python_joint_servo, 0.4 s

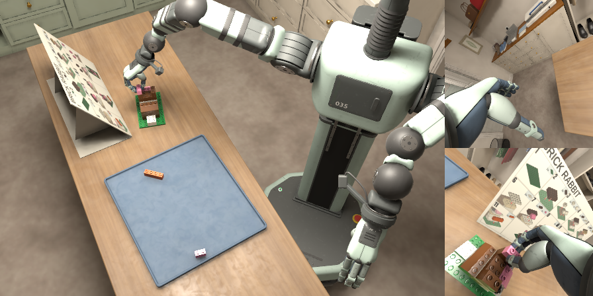R joints 149 60 -87 86 -42 2 -14, 141 -716 129, -4 8 -100, 58 -81 -9, 10, tips 14 26 104, 21 49 106, 6 49 105, -8 36 46. L joints 152 4 31 94 32 -22 -3, 571 92 390, 0 0 -100, -100 0 0, 81, tips 13 10 103, 18 -89 104, 3 -89 105, -11 -90 102. Torso joints 793. Base. Camera 996 -12 1280, -53 -23 -82, -41 91 0
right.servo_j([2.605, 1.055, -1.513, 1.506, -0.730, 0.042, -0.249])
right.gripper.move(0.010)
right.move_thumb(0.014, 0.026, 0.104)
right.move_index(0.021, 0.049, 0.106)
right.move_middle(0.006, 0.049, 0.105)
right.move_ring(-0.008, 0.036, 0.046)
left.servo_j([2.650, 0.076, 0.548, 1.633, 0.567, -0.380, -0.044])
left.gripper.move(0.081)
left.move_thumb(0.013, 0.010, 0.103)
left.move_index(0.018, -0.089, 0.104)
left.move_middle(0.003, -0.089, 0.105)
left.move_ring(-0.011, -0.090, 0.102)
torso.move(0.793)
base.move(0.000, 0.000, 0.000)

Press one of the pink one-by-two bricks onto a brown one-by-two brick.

right.servo_j([2.601, 1.077, -1.501, 1.490, -0.721, 0.042, -0.251])
right.gripper.move(0.000)
right.move_thumb(0.016, 0.045, 0.097)
right.move_index(0.018, 0.038, 0.102)
right.move_middle(0.005, 0.038, 0.100)
left.servo_j([2.648, 0.069, 0.550, 1.628, 0.569, -0.384, -0.042])
base.move(0.000, 0.000, -0.001)
